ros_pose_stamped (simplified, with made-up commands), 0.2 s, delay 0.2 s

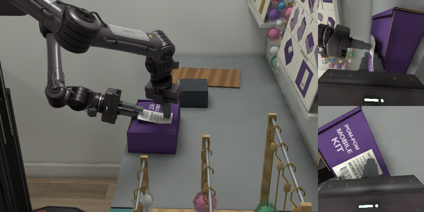R 508 21 91, 9 24 -97, 94 -33 0, 0. L 415 16 99, 98 1 -21, -21 0 -98, 12. Base. Camera 634 -1277 767, -10 89 -44, 99 11 -2
right_pose: {position: {x: 0.5085, y: 0.0213, z: 0.0915}, orientation: {x: -0.810, y: -0.572, z: -0.108, w: 0.075}}
right_gripper: {position: 0.0000}
left_pose: {position: {x: 0.4153, y: 0.0164, z: 0.0986}, orientation: {x: -0.553, y: 0.547, z: -0.443, w: 0.447}}
left_gripper: {position: 0.0121}
base: {forward: 0.0000, left: 0.0000, turn_left: 0.000}

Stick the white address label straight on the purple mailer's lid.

right_pose: {position: {x: 0.5087, y: 0.0206, z: 0.0863}, orientation: {x: -0.810, y: -0.572, z: -0.107, w: 0.074}}
left_pose: {position: {x: 0.4081, y: 0.0159, z: 0.0984}, orientation: {x: -0.552, y: 0.547, z: -0.443, w: 0.447}}
base: {forward: 0.0000, left: -0.0001, turn_left: 0.000}
